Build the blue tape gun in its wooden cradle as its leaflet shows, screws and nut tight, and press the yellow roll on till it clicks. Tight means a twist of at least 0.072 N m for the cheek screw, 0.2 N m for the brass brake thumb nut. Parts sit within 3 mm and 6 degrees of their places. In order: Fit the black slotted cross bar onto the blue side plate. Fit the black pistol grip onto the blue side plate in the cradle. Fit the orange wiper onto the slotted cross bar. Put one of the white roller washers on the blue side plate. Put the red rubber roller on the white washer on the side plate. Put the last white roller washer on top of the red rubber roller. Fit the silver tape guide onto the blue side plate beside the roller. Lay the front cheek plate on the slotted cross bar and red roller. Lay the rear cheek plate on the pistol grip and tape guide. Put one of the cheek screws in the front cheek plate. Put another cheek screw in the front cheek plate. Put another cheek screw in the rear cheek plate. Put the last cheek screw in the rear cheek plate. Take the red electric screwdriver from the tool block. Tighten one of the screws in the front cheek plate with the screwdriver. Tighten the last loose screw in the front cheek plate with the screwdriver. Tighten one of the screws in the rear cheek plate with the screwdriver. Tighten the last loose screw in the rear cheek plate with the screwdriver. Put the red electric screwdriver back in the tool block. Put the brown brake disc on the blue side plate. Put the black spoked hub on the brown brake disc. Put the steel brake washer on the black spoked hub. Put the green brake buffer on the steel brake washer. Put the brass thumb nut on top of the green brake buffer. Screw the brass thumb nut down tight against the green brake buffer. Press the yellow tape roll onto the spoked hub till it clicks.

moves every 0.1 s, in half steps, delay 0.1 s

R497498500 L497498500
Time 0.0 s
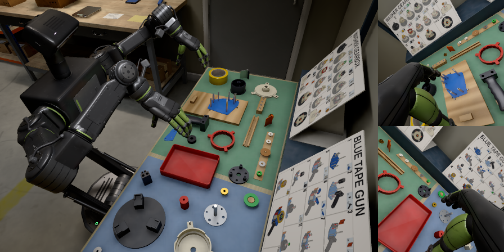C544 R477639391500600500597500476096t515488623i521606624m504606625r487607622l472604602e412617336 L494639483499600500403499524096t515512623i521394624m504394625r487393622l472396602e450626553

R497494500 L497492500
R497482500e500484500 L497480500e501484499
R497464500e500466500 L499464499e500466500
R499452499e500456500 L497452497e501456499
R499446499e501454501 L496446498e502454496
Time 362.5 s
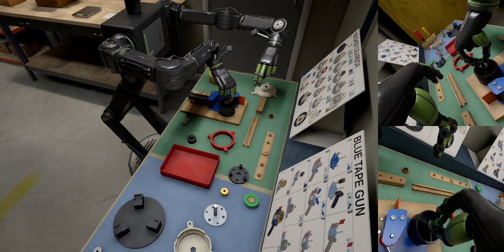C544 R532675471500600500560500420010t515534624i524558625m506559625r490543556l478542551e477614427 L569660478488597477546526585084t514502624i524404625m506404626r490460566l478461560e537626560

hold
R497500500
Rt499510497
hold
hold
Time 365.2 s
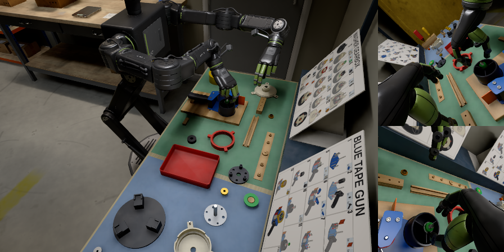C544 R531672465500600500566500424041t515519624i524575625m507575625r490541566l478539559e469611419 L569660478488596477546526585084t514502624i524404625m506404626r490460566l478461560e537626560

R483492400500472500500e410496435
R483498397500472500500e406502442
R485498399500472500500e405506451
R485498399500474500500
R485498399500474500500
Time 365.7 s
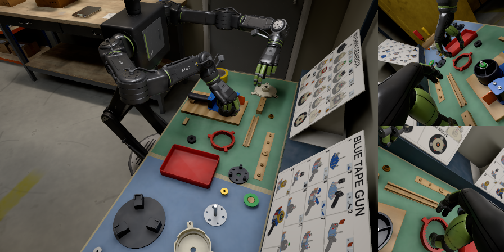C544 R528670440500600500581500442041t515519624i524575625m507575625r490541566l478539559e448611406 L569660478488597477546526585084t514502624i524404625m506404626r490460566l478461560e537626560

R485500401500472500500
R485498401500472500500
R485498399500472500500
R486496400500472500500e458500495
R485496401499472501500
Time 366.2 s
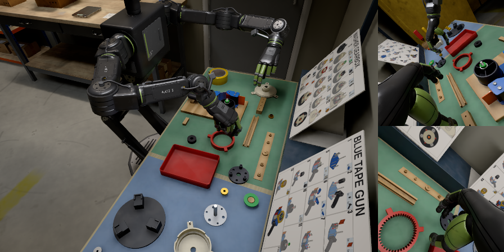C544 R525670412500600501593500464041t515519624i524575625m507575625r490541566l478539559e427614400 L569660478488597477546526585084t514502624i524404625m506404626r490460566l478461560e537626560

R485496401497470500500
R485498401499470499500
R485500401500472500500
R486508403500472500500
R487518410500470500500
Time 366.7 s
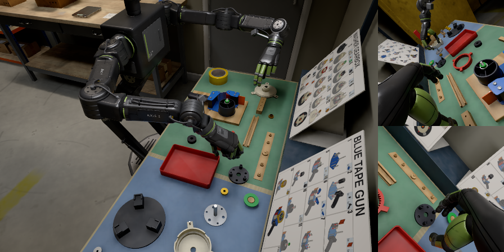C544 R521670384500600501600500490041t515519624i524575625m507575625r490541566l478539559e423616399 L569660478488597477546526585084t514502624i524404625m506404626r490460566l478461560e537626560

R490542434497472500500
R492562461497478500500
R495566483497486500500
R496560496e521524505
R497550503
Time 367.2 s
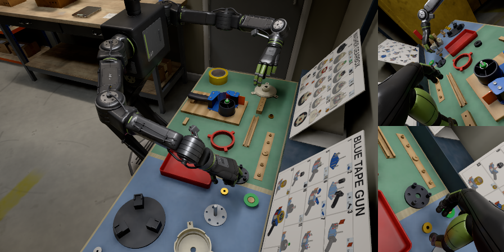C544 R519683367500600500599500512041t515519624i524575625m507575625r490541566l478539559e432624400 L569660478488597477546526585084t514502624i524404625m506404626r490460566l478461560e537626560

R497538503
R498520504
hold
hold
hold
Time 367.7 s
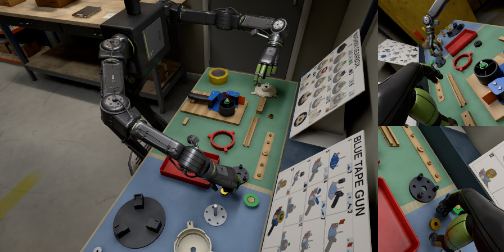C544 R519692367500600500599500512041t515519624i524575625m507575625r490541566l478539559e433628401 L569660478488597477546526585084t514502624i524404625m506404626r490460566l478461560e537626560

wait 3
R498496504
hold
hold
R503506500
R506518495
R504522499
R501518501
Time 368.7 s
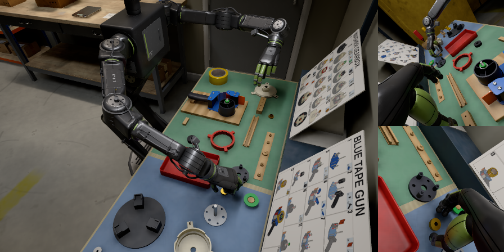C544 R520694366500600500599500512041t515519624i524575625m507575625r490541566l478539559e435629402 L569660478488597477546526585084t514502624i524404625m506404626r490460566l478461560e537626560

R498508504
R497500503500500500500
R497496503
Rt500505500i500496500m500495500
hold
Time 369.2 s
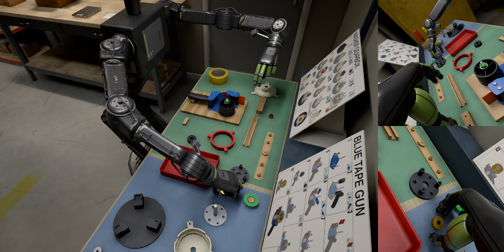C544 R520697366500600500599500512041t515519624i524575625m507575625r490541566l478539559e436631402 L569660478488597477546526585084t514502624i524404625m506404626r490460566l478461560e537626560

Rt500505500i500496500m500495500
Rt500504500i500496500m500495500
Rt500504500i500496500m500495500
Rt500504500i500496500m500495500
Rt500504500i500496500m500495500
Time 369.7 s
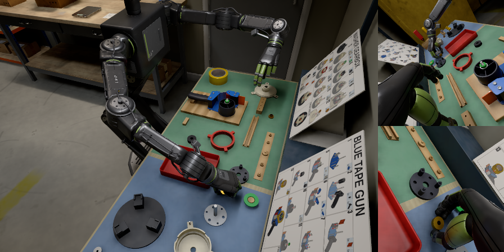C544 R520697366500600500599500512027t515526624i524568625m507567625r490541566l478539559e436631402 L569660478488597477546526585084t514502624i524404625m506404626r490460566l478461560e537626560

Rt500504500i500496500m500495500
Rt500499500i500496500m500499500
Ri500496501
Rt500505499i499499500m500497499
Rt501514496i499497498m499493497r500500498l501500498
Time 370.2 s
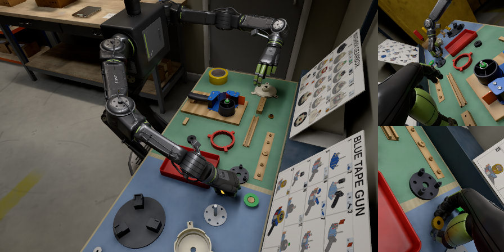C544 R520697366500600500599500512021t515527625i524563626m507563626r490541566l478539559e436631402 L569660478488597477546526585084t514502624i524404625m506404626r490460566l478461560e537626560

R498494504t501515496i499497498r500500497
R498486504t501515496i499494498m499493497r500500497l501500497
R499474501i499493498m500492497r500500497
R500462503r500500497l500500498
R500458506r500500497l500500498
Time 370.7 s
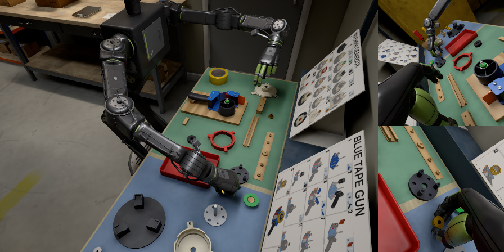C544 R520695366500600500599500512018t515530624i524563625m506562625r490541562l479539556e436629402 L569660478488597477546526585084t514502624i524404625m506404626r490460566l478461560e537626560

R498472504r500500497l500501498
hold
Rr500501497l500501498
hold
R498496504 Lt501500500
Rr499501499l500501498 Lt517492501i500492498m500497500r500500501
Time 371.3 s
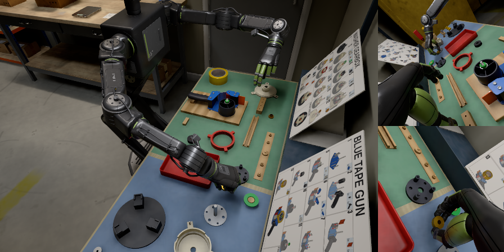C544 R520690366500600500599500512018t515530624i524563625m506562625r490541557l479541553e435627401 L569660478488597477546526585084t514502624i524404625m506404626r490460566l478461560e537626560

Lt546465495i501475491m500482499r500502514l500501504
Lt556438478i502465483m499466494r497476546l497492529
Lt535422460i502468479m499458485r493425547l487457544
Lt496428456i501481484m498468482r493397510l480426525
Lt482455471m499484489l484432498
